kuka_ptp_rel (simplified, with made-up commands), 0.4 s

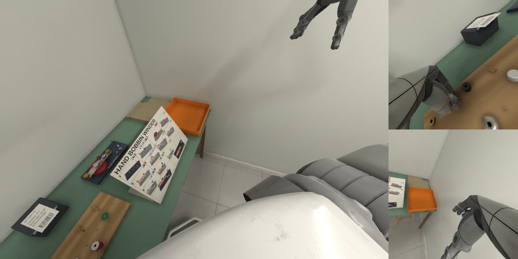R joints -28 92 75 112 101 -98 20, 383 -583 616, 0 0 -100, 100 0 0, 104, tips 9 -10 133, 25 112 135, 7 113 135, -11 113 131. L joints -52 38 7 120 5 -42 57, 195 582 27, 0 0 -100, -77 -63 0, 0, tips 17 -38 134, 17 -62 136, 7 -47 76, -11 -43 67. Torso joints 840. Base. Camera 120 -36 736, 59 -29 -75, -45 -90 0

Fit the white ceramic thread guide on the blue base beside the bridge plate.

L: PTP_REL {A1 -0.83, A2 1.01, A3 0.78, A4 2.47, A5 0.83, A6 -1.80, A7 0.48}
L: GRIP(0.0)
L: SET_middle({middle_x 0.1, middle_y -0.3, middle_z -3.6})
L: SET_ring({ring_x 0.0, ring_y -1.0, ring_z -3.9})
